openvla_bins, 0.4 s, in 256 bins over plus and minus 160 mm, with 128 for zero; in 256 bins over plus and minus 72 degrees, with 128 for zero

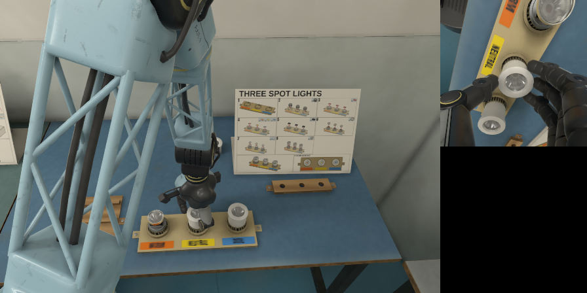R -64 191 898, -4 68 73, -44 -67 60, 54, tips 0 -36 176, 30 29 178, 0 41 178, -30 29 177. Base. Camera 873, 2 -69 -72

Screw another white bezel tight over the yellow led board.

126 129 128 127 187 190 64 128 128 128 128 128 128 128 128 128 128 128 128 128 128 128
